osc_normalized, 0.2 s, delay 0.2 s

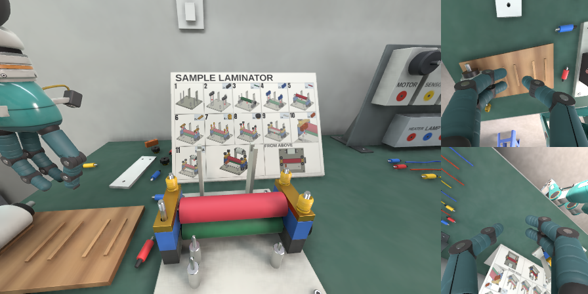R 328 -405 246, 1 0 -100, -71 70 0, 34, tips 0 -26 145, 12 25 147, -12 25 147. L 399 264 113, 0 0 -100, -17 -98 0, 23, tips 0 20 146, 12 -20 147, -12 -19 147. Base. Head 0 26. Camera 200 0 266, 90 0 -44, 0 -100 0

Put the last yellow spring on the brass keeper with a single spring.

[0.000, 0.000, 0.000, 0.000, 0.000, 0.000, 0.47, 0.000, 0.000, 0.000, 0.000, 0.000, 0.000, 0.000, 0.000, 0.000, 0.000, 0.000, 0.000, 0.000, 0.000, 0.000, 0.63, 0.000, 0.000, 0.000, 0.000, 0.000, 0.000, 0.000, 0.000, 0.000, 0.042, -0.190, 0.199, 0.000, 0.000]
